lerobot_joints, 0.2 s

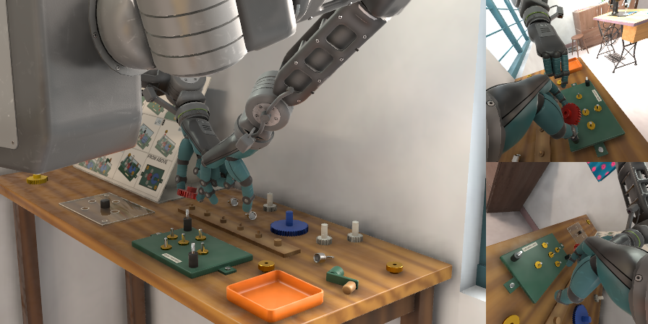R joints 110 26 -137 115 -124 10 -159, 440 -7 904, 25 2 -97, 2 100 2, 36, tips 15 12 124, 15 82 125, 6 43 74, -10 40 66. L joints 74 35 -91 80 120 -73 -62, 474 103 896, -29 7 -95, 23 97 0, 26, tips 14 -18 124, 15 -74 125, 6 -45 63, -10 -43 56. Torso joints 369. Base. Camera -546 -700 1278, 80 54 -24, 56 -83 -1
{"right_j1.pos": 110.3, "right_j2.pos": 25.8, "right_j3.pos": -137.2, "right_j4.pos": 115.1, "right_j5.pos": -123.5, "right_j6.pos": 10.4, "right_j7.pos": -159.3, "right_grip.pos": 37, "right_thumb_x.pos": 15.3, "right_thumb_y.pos": 11.6, "right_thumb_z.pos": 124.1, "right_index_x.pos": 15.1, "right_index_y.pos": 81.7, "right_index_z.pos": 125.2, "right_middle_x.pos": 6.2, "right_middle_y.pos": 43.2, "right_middle_z.pos": 74.1, "right_ring_x.pos": -10.0, "right_ring_y.pos": 39.9, "right_ring_z.pos": 65.6, "left_j1.pos": 73.5, "left_j2.pos": 35.4, "left_j3.pos": -91.2, "left_j4.pos": 80.1, "left_j5.pos": 119.8, "left_j6.pos": -73.4, "left_j7.pos": -62.4, "left_grip.pos": 27, "left_thumb_x.pos": 14.4, "left_thumb_y.pos": -18.2, "left_thumb_z.pos": 124.4, "left_index_x.pos": 15.1, "left_index_y.pos": -74.3, "left_index_z.pos": 125.3, "left_middle_x.pos": 6.1, "left_middle_y.pos": -44.5, "left_middle_z.pos": 62.9, "left_ring_x.pos": -10.5, "left_ring_y.pos": -42.6, "left_ring_z.pos": 56.3, "t1.pos": 369.4, "forward.pos": 0.0, "left.pos": 0.0, "turn_left.pos": 0.0}

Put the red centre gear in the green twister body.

{"right_j1.pos": 110.3, "right_j2.pos": 25.8, "right_j3.pos": -137.1, "right_j4.pos": 115.1, "right_j5.pos": -123.6, "right_j6.pos": 10.6, "right_j7.pos": -159.3, "right_grip.pos": 37, "right_thumb_x.pos": 15.7, "right_thumb_y.pos": 11.6, "right_thumb_z.pos": 124.1, "right_index_x.pos": 15.2, "right_index_y.pos": 81.9, "right_index_z.pos": 125.2, "right_middle_x.pos": 6.2, "right_middle_y.pos": 43.2, "right_middle_z.pos": 74.2, "right_ring_x.pos": -9.9, "right_ring_y.pos": 39.9, "right_ring_z.pos": 65.3, "left_j1.pos": 73.6, "left_j2.pos": 41.2, "left_j3.pos": -91.7, "left_j4.pos": 90.3, "left_j5.pos": 113.7, "left_j6.pos": -61.6, "left_j7.pos": -52.9, "left_grip.pos": 12, "left_thumb_x.pos": 16.0, "left_thumb_y.pos": -37.8, "left_thumb_z.pos": 120.4, "left_index_x.pos": 17.2, "left_index_y.pos": -55.4, "left_index_z.pos": 121.3, "left_middle_x.pos": 6.1, "left_middle_y.pos": -44.5, "left_middle_z.pos": 62.8, "left_ring_x.pos": -10.4, "left_ring_y.pos": -42.6, "left_ring_z.pos": 56.2, "t1.pos": 369.4, "forward.pos": 0.0, "left.pos": 0.0, "turn_left.pos": 0.0}
